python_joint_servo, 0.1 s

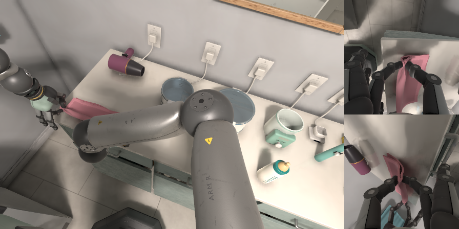R joints 91 -16 -116 99 -57 -47 13, 455 216 46, 60 35 -72, -77 0 -64, 1, tips 0 -13 145, 23 85 143, 0 5 146, -23 84 143. L joints 103 80 -121 115 -61 -13 -59, 459 433 41, 24 0 -97, 97 -1 24, 2, tips 0 16 144, 23 -77 145, 0 -4 146, -23 -77 145. Torso joints 773. Camera 191 -85 704, 54 10 -84, 33 -94 10
right.servo_j([1.580, -0.272, -2.024, 1.721, -0.999, -0.821, 0.222])
right.gripper.move(0.001)
right.move_thumb(0.000, -0.013, 0.145)
right.move_index(0.023, 0.085, 0.143)
right.move_middle(0.000, 0.005, 0.146)
right.move_ring(-0.023, 0.084, 0.143)
left.servo_j([1.805, 1.399, -2.116, 2.016, -1.068, -0.235, -1.026])
left.gripper.move(0.002)
left.move_thumb(0.000, 0.016, 0.144)
left.move_index(0.023, -0.077, 0.145)
left.move_middle(0.000, -0.004, 0.146)
left.move_ring(-0.023, -0.077, 0.145)
torso.move(0.773)

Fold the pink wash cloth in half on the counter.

right.servo_j([1.570, -0.251, -1.938, 1.747, -1.111, -0.861, 0.230])
right.gripper.move(0.000)
right.move_thumb(0.000, 0.014, 0.130)
right.move_index(0.023, 0.089, 0.140)
right.move_middle(0.000, -0.031, 0.120)
right.move_ring(-0.023, 0.089, 0.140)
left.servo_j([1.863, 1.393, -2.079, 2.018, -1.159, -0.184, -0.998])
left.gripper.move(0.000)
left.move_thumb(0.000, -0.011, 0.130)
left.move_index(0.023, -0.078, 0.145)
left.move_middle(0.000, 0.033, 0.118)
left.move_ring(-0.023, -0.078, 0.145)
torso.move(0.774)
